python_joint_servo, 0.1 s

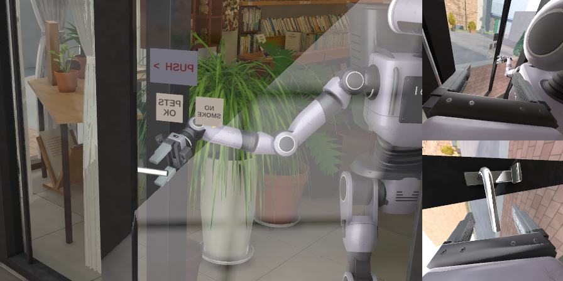R joints 16 44 85 59 -141 64 23, 262 -871 930, 71 -55 -43, -42 15 -90, 83. L joints 65 33 -9 140 -80 68 20, 256 67 1301, 15 -98 -10, -99 -15 -3, 94. Torso joints 384. Camera 1781 -849 1473, -96 8 -28, 8 100 3
right.servo_j([0.282, 0.762, 1.491, 1.035, -2.458, 1.112, 0.406])
right.gripper.move(0.083)
left.servo_j([1.143, 0.581, -0.154, 2.451, -1.397, 1.193, 0.357])
left.gripper.move(0.094)
torso.move(0.384)

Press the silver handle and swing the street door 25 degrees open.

right.servo_j([0.220, 0.687, 1.540, 1.241, -2.444, 1.228, 0.480])
right.gripper.move(0.094)
left.servo_j([1.142, 0.581, -0.154, 2.452, -1.398, 1.192, 0.357])
